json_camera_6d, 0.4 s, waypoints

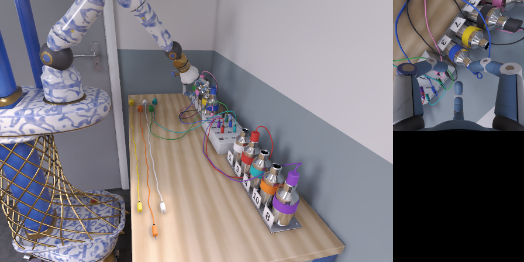R 14 -196 1201, 44 53 72, 74 -68 5, 44, tips 0 -30 133, 26 15 133, -26 15 133. Base. Camera 559, 6 -88 -47
{"arm": {"position": [0.014, -0.196, 1.201], "rotation": [-0.515, -0.511, 0.688, 0.736, -0.675, 0.049], "gripper": 0.044, "thumb": [0.000, -0.030, 0.133], "index": [0.026, 0.015, 0.133], "middle": [-0.026, 0.015, 0.133]}, "base": [0.000, 0.000, 0.000]}

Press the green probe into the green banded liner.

{"arm": {"position": [-0.045, -0.195, 1.220], "rotation": [-0.199, -0.701, 0.684, 0.932, -0.351, -0.088], "gripper": 0.044, "thumb": [0.000, -0.030, 0.133], "index": [0.026, 0.015, 0.133], "middle": [-0.026, 0.015, 0.133]}, "base": [0.000, 0.000, 0.000]}
